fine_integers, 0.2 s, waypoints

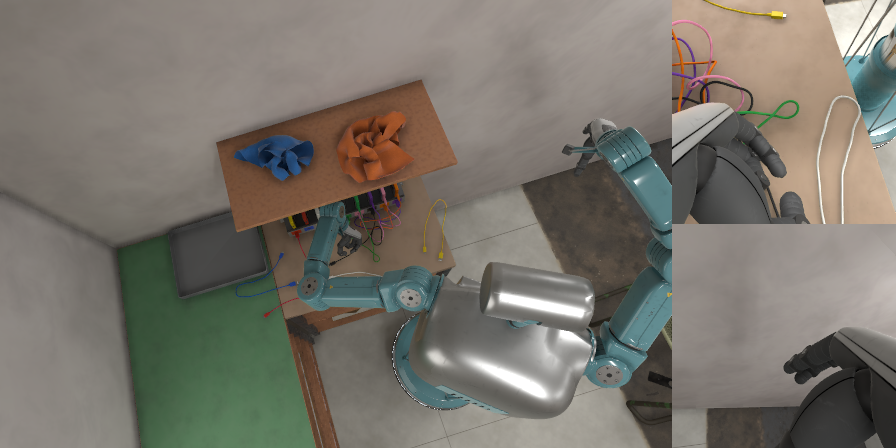R 472 -23 654, 0 0 -100, 100 0 0, 96, tips 15 -12 123, 21 106 124, 4 106 125. L 145 501 115, -69 -2 -73, -63 50 59, 9, tips 18 -30 106, 18 -64 108, 6 -44 75. Base. Camera -202 248 1653, 27 21 -94, 39 -92 -9
47243,-2282,65378,-22194,-22220,53,9600,1504,-1201,12308,2121,10563,12425,404,10632,12533,14547,50113,11509,12226,-21095,-4666,877,1767,-3017,10607,1771,-6394,10805,643,-4394,7459,0,0,0

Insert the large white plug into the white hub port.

47243,-2282,65385,-22196,-22220,50,9600,1500,-1198,12309,2123,10560,12426,403,10630,12534,13312,50159,11509,9084,-23312,-4749,887,1766,-2995,10609,1760,-6339,10776,641,-4404,7475,-1,3,0
